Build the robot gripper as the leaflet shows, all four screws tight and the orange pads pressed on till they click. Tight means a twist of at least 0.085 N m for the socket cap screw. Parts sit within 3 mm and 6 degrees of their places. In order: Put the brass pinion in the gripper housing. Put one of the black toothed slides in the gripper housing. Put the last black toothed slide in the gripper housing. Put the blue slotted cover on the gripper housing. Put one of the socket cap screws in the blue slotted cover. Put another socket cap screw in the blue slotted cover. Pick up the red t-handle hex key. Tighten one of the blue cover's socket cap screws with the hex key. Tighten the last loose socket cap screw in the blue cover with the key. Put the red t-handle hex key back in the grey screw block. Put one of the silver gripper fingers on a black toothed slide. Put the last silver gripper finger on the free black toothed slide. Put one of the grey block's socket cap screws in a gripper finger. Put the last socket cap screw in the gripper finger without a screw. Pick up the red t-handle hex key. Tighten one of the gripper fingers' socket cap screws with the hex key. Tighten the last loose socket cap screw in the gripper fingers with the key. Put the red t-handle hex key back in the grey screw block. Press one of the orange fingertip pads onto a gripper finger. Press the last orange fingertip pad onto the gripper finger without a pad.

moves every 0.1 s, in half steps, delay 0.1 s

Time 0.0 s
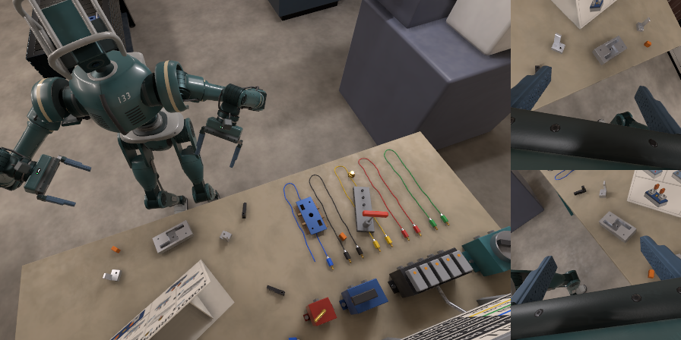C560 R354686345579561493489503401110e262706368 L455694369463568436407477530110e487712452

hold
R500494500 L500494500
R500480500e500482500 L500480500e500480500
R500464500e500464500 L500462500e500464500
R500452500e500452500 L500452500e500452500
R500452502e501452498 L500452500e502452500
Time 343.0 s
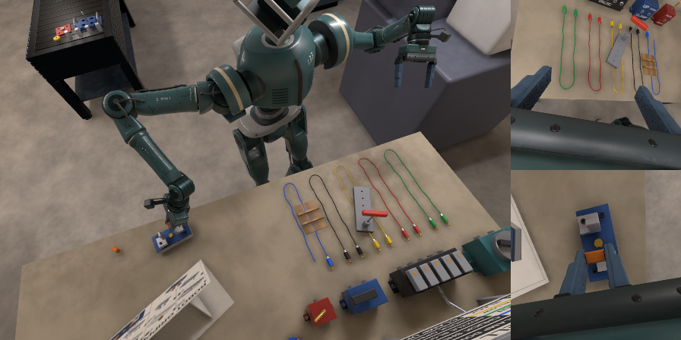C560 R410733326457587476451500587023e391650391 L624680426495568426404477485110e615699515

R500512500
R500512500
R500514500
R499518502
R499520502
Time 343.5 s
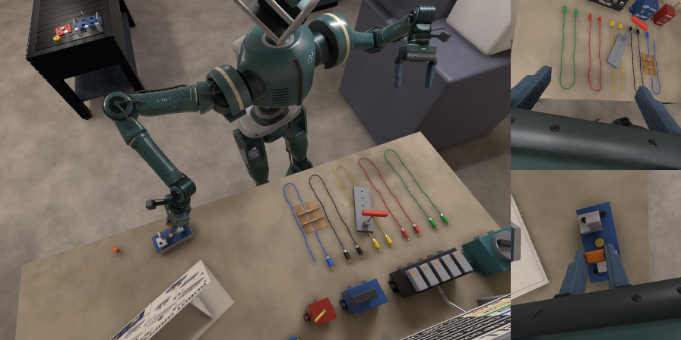C560 R411734325457586474451502587023e391650389 L625680426495567426404477485110e615699515

R500514498
R500510500
R500512500
R500512500
R500510500
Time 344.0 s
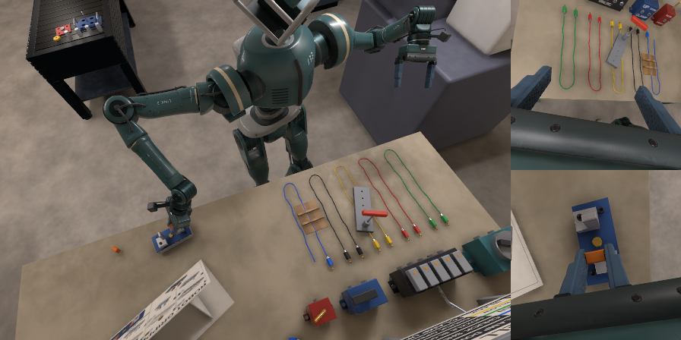C560 R410739326457587475451501587023e392651388 L624680426495568426404477485110e615699515

R500508500
R500508500
hold
hold
R500502498500500500500
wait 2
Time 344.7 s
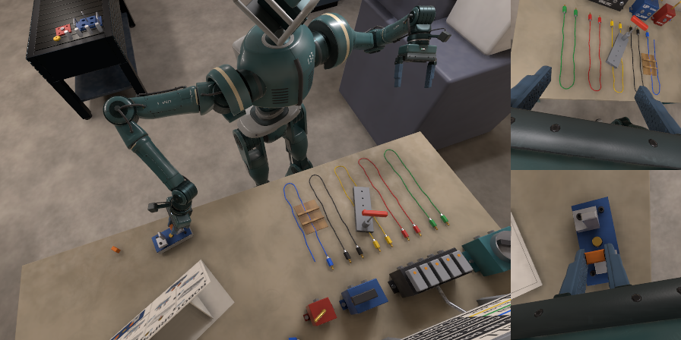C560 R410739326457587476451500587023e392651387 L624680426495568426404477485110e615699515

hold
R500500500500500500500
hold
hold
hold
R500500498500500500514
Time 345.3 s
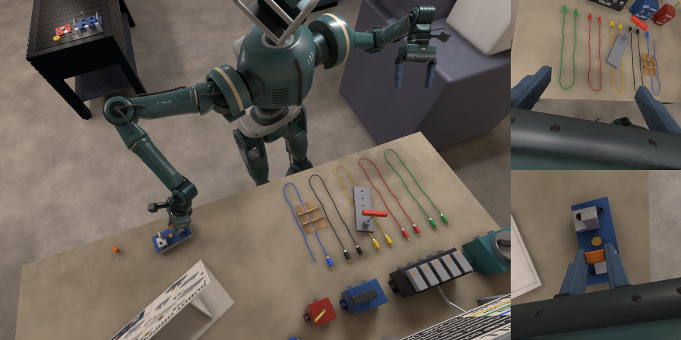C560 R410739326457587476451499587023e392651387 L624680426495568426404477485110e615699515

R500500498500500500513
hold
R500500500
hold
hold
R500486502498500499500
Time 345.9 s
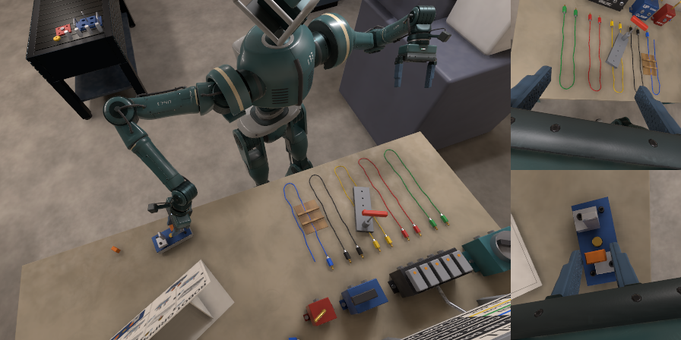C560 R410739326457587476451499587036e392652387 L624680426495568426404477485110e615699515

R499470502
R494456499498498500500
R483454498500496500500
R457458492500488500500
R431466486500482500500
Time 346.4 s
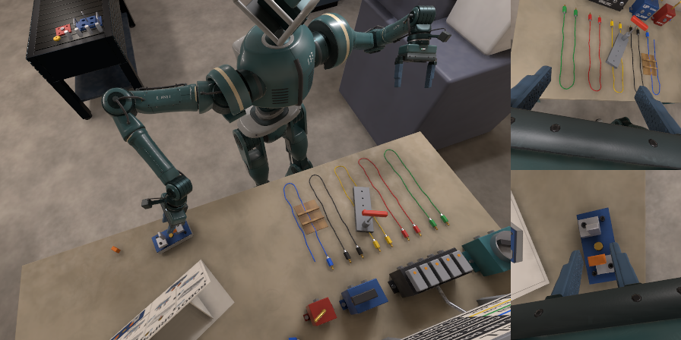C560 R408730325458587474449501586036e391649392 L624680426495568426404477485110e615699515

R409476483500476500500
R400482479500474500503e498484550
R394490479498472500500
R394498479498472500500
R396514480500472500500
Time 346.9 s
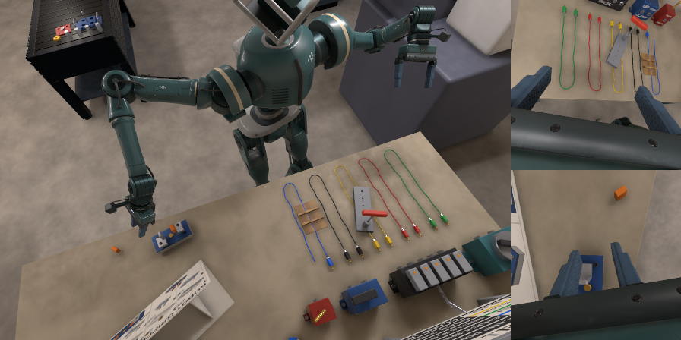C560 R384725320465587465431501573039e390643404 L624680426495568426404477485110e615699515

R402530479500472502503
R411550481499474502500
R422566484498478500500e491546473
R435576485500482500500
R447576486500484500500
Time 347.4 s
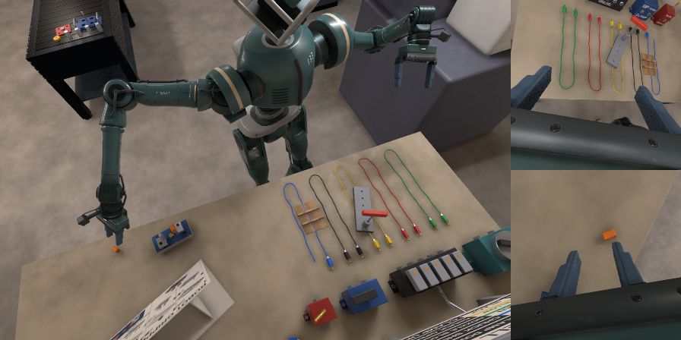C560 R360737315473586457417502556042e389648402 L624680426495567426404477485110e615699515

R461562491500488502500
R474542494500492500500
R489522497500496500500
hold
hold
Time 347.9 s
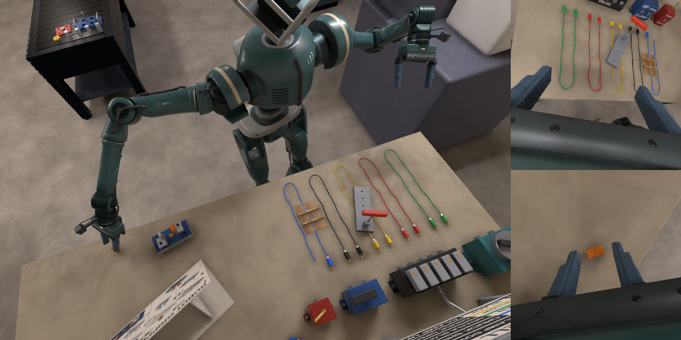C560 R352748313476586455413502549042e389659395 L624680426495568426404477485110e615699515

hold
R501518496502496500500
R502536491502492501500
R501540489
R500532492
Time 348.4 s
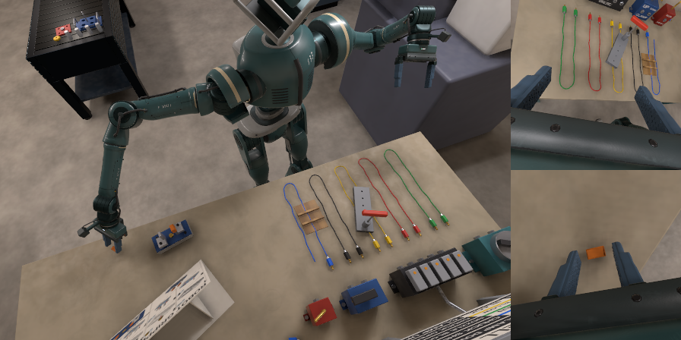C560 R352753312477587455411500546042e389661393 L624680426495568426404477485110e615699515

R499518496
R500506498
hold
R500500500500500500460
R500500500500500500460
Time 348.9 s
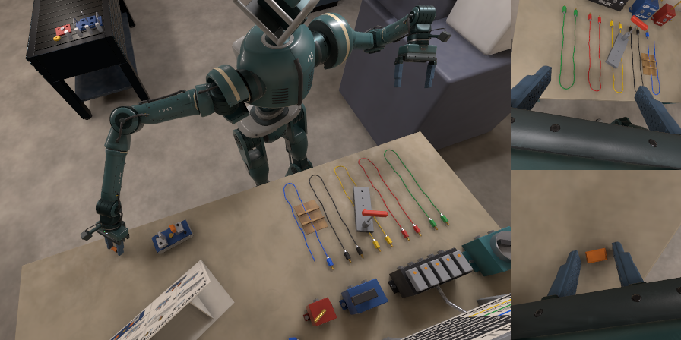C560 R352756311477586455411500546042e390663390 L624680426495568426404477485110e615699515

R500500500500500500461
hold
hold
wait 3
R500482500
R502460501
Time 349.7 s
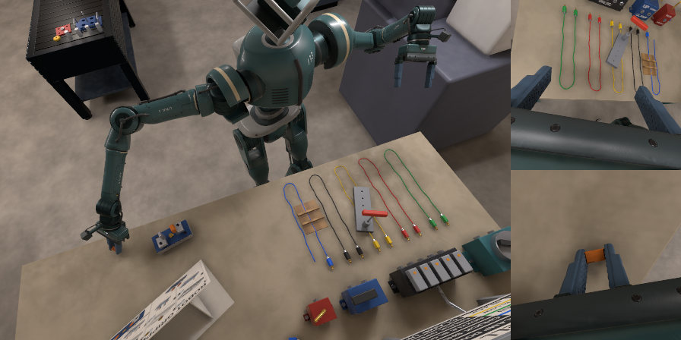C560 R352756311477587455411500546023e390663390 L624680426495568426404477485110e615699515

R511442503502504500500e495470530
R522432505500508500500e497456530
R532420504500512500500e500446533
R543410506500514500500e503442536
R553408507500518500500e505446536
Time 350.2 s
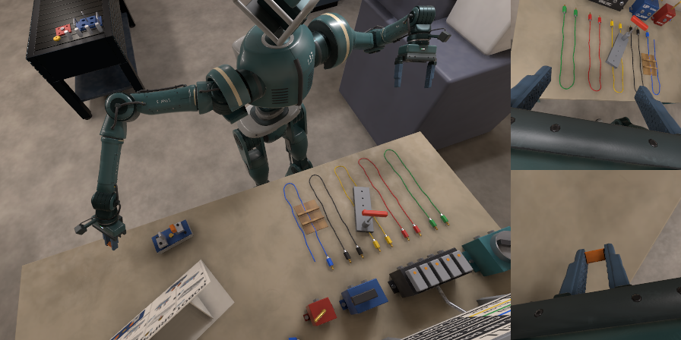C560 R356741312475587457414500551023e389654397 L624680426495568426404477485110e615699515

R563418511500522500500
R580440513500528498500
R594466514500532498500
R601492516500536500500
R601512518500536500500e502508473
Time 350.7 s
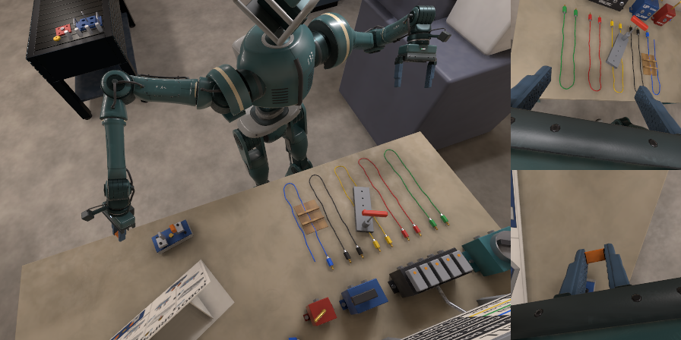C560 R374723315466587463426500568023e391642403 L624680426495568426404477485110e615699515

R596526515500534498500
R586532514500530498500
R564530511500524500500
R543524508500516500500
R522514505
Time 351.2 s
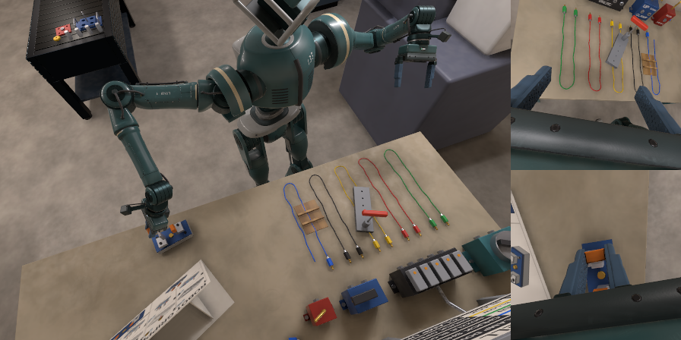C560 R397728319457586474448500585023e391645394 L624680426495568426404477485110e615699515

hold
hold
hold
R500502500
R500506498
R500512498500502498500
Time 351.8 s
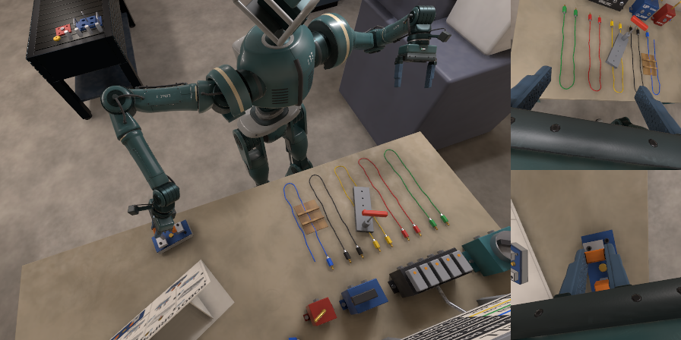C560 R400730320456587475451500587023e392646392 L624680426495568426404477485110e615699515

R498514499
R500512500
R500512500
R500512500
R500512500
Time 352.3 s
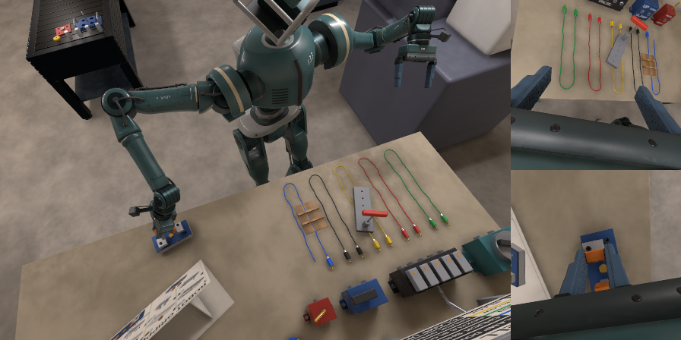C560 R400733320457587476452501588023e392647390 L624680426495568426404477485110e615699515

R500512500
R502516500
R501520498
R500502498
R499498496
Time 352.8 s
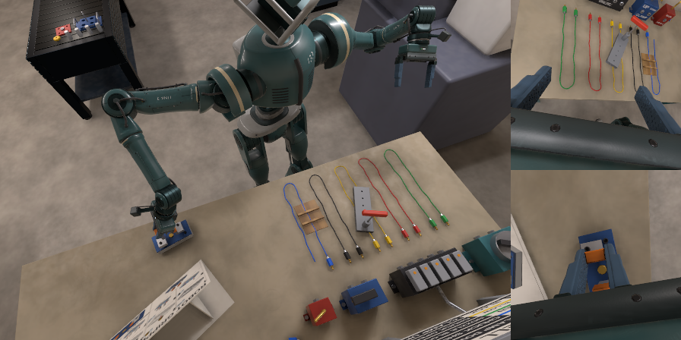C560 R400735320456586476452500588023e392647389 L625680427495567426404477485110e615699515

R500490500500500500500
hold
hold
hold
R500502500
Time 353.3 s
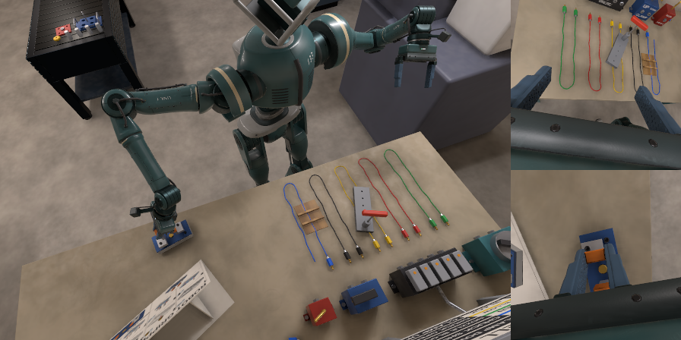C560 R400734320457587476451500587023e392647390 L624680426495568426404477485110e616699515

R502504500
R502508500
R500510498
R500512498
R500512500500498500500
